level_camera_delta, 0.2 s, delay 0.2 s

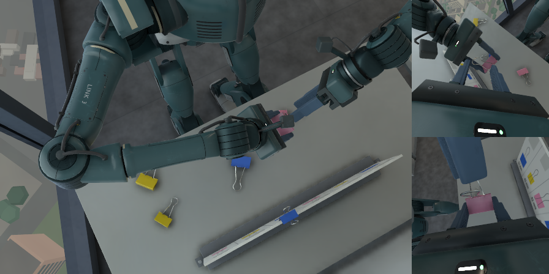R 182 818 231, 62 71 34, 47 1 -88, 50. L 205 738 245, -62 71 -33, 36 64 68, 46. Base. Camera 1003, 1 97 24, 100 -1 0

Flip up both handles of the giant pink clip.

R500500500500500500490 L513528508468537483500 B500500500
